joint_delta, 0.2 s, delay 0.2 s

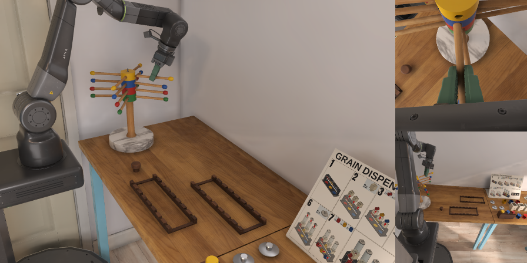R joints -4 32 70 17 95 -135, 521 35 306, -31 27 -91, 66 75 -1, 9. Torso joints 484. Camera -113 -1326 800, 48 76 -44, 85 -52 2

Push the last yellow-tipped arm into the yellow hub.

R491496507503494506491
